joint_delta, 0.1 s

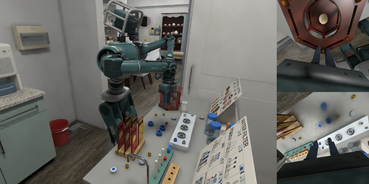R joints 102 58 -103 110 95 -85 70, 430 -260 1042, 0 0 -100, 32 95 0, 33. L joints 115 42 -126 128 -80 75 28, 315 196 1002, -13 16 -98, -75 -66 0, 16. Torso joints 465. Base. Camera 592 -1092 1436, -35 86 -37, 93 38 1

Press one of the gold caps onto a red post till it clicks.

L494499498499494496502517 B500500500
